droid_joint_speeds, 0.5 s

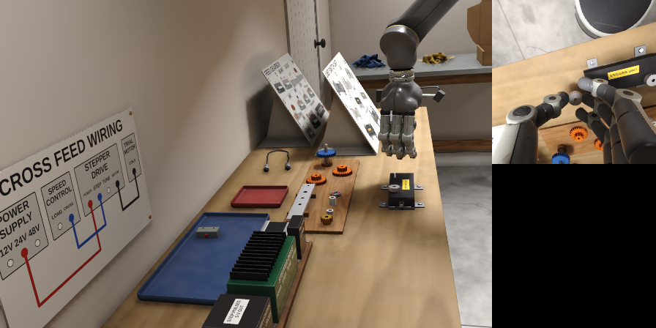R joints 65 53 49 111 -72 52 -92, 512 -224 90, 0 0 -100, -11 99 0, 20, tips 0 -20 175, 30 15 176, 0 23 179, -30 14 176. Torso joints 880. Base. Camera -36 990 520, 64 -70 -32, -76 -64 -11

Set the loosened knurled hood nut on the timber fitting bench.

[-0.05, -0.04, -0.19, -0.14, 0.24, -0.06, 1.34, 0.97, 0.000, 0.000, 0.000, 0.000, 0.000, 0.000, 0.000, 0.000, 0.000, 0.000, 0.000, 0.000, 0.000, 0.000, 0.000, 0.000]
